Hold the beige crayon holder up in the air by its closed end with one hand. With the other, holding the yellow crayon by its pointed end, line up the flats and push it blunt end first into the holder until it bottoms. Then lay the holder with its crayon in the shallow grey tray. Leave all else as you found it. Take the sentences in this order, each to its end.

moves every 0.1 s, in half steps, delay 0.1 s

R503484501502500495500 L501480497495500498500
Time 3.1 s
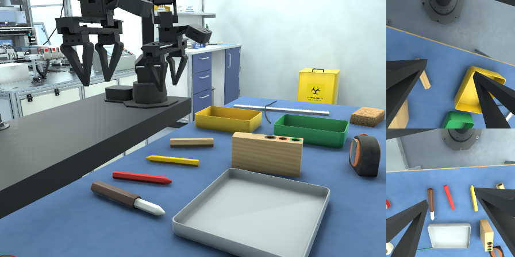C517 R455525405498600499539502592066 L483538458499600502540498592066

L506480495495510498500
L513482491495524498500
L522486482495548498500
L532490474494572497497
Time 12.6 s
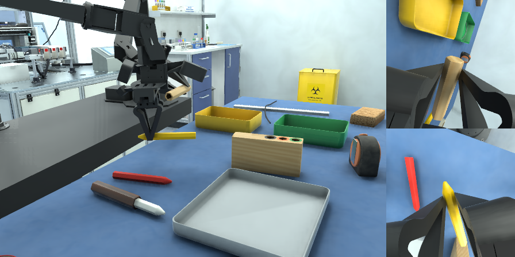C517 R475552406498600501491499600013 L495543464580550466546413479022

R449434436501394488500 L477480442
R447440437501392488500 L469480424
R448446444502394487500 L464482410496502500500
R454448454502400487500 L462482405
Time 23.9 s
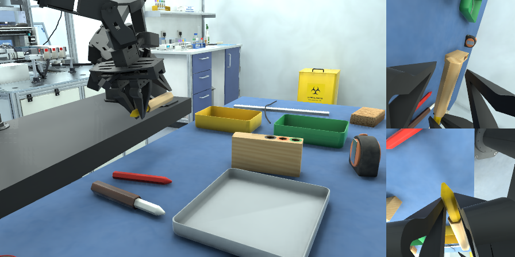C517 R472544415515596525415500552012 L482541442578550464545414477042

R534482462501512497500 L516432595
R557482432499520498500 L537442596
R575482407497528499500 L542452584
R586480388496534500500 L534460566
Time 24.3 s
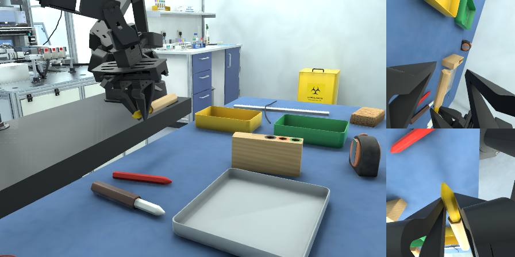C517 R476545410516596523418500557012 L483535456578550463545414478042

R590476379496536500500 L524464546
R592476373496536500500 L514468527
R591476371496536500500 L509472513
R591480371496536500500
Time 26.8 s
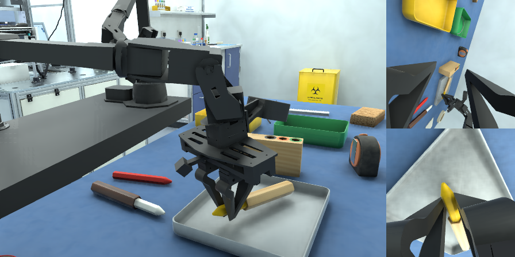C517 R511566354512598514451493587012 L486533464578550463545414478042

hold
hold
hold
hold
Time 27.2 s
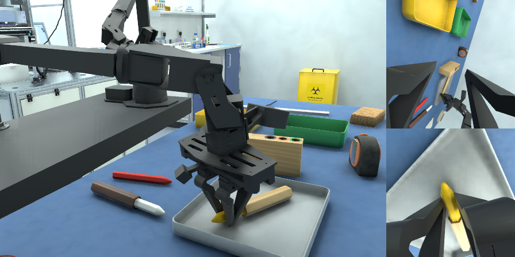C517 R511567354512598515450493587023 L486533464578550463545414478042

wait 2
R509460504499500494500
R511430508499500489503
R504410503500500491500
R492392497500502491514
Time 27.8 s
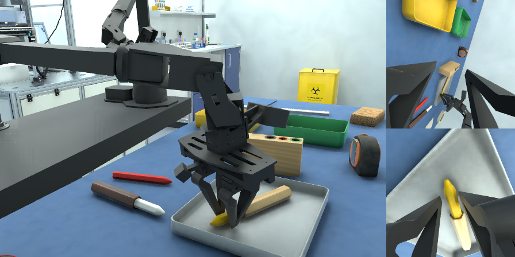C517 R511566354511598515451492587026 L486533464578550463545414478042

R472366494499500489500
R454352495499500489510
R444360496
R445378495500500491503
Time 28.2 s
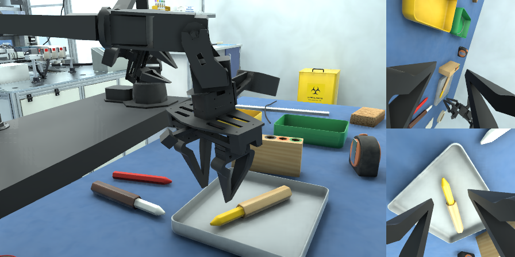C517 R504551354511598515450493586049 L486533464578550463545414478042

R456400494
R469420493
R481436494
hold
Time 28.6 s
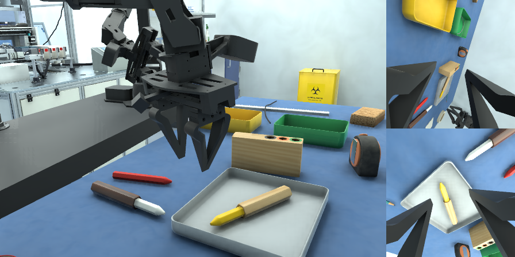C517 R499543354511598515450493586052 L486533464578550463545414478042

hold
hold
hold
hold
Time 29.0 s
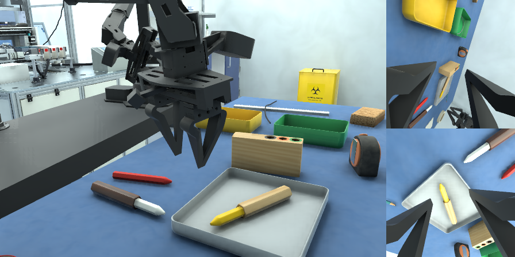C517 R498543354511598515450493586052 L486533464578550463545414478042

hold
hold
hold
hold
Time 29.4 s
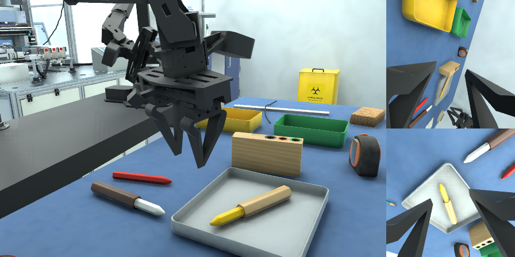C517 R498543354511598515450493586052 L486533464578550463545414478042

hold
hold
hold
hold
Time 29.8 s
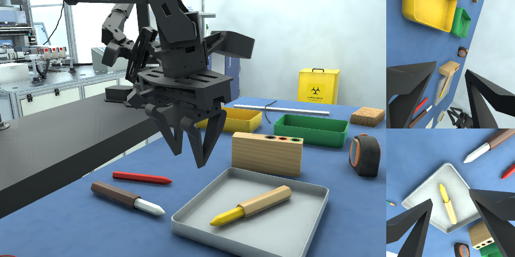C517 R498543354511598515450493586052 L486533464578550463545414478042

done
